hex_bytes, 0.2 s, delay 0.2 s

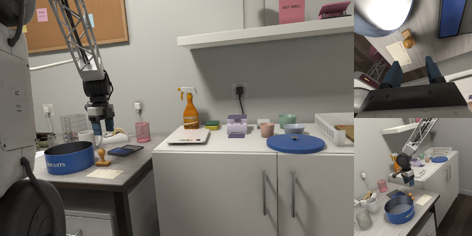R -324 221 1013, 1 100 0, 51 0 86, 55. Camera 375, -2 19 98, 100 8 0

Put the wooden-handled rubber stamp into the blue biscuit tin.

81A7F188F8008007FF69C
